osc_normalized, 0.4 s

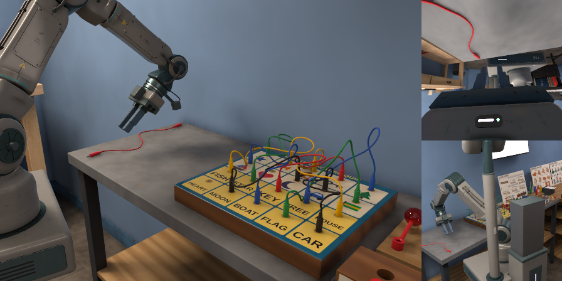R 392 203 911, -72 -5 -69, 8 -100 0, 24. Base. Camera 96 -759 1222, 48 81 -34, 86 -51 0

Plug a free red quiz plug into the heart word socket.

[-0.232, 0.283, -0.172, -0.023, 0.200, 0.244, 0.57, 0.000, 0.000, 0.000]
